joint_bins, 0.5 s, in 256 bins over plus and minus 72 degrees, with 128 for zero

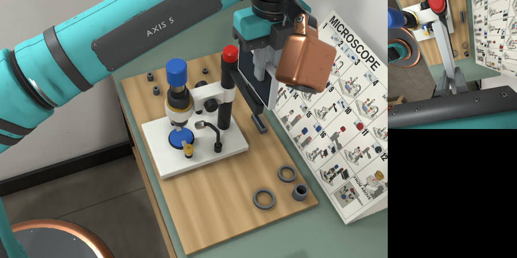R joints -17 7 67 -7 106 92, 676 162 374, 3 -11 -99, 97 23 1, 14. Camera 488 -284 864, 8 57 -82, 99 -14 -1

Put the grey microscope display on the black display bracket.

131 127 130 136 126 127 0
